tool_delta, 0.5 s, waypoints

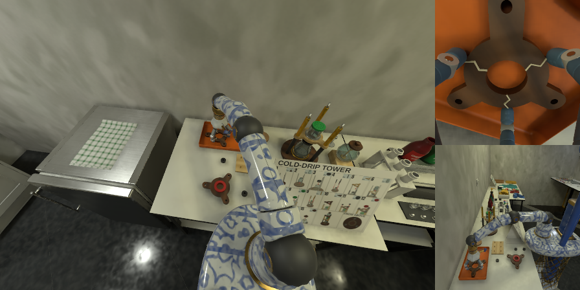R 9 753 643, 0 100 0, -99 0 12, 95, tips 0 -57 147, 48 27 147, -48 27 147. Base. Head 8 53. Camera 775, 0 80 60, 100 0 0

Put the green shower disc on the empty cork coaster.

R501500499500500500513t500494500i506504500m493504500
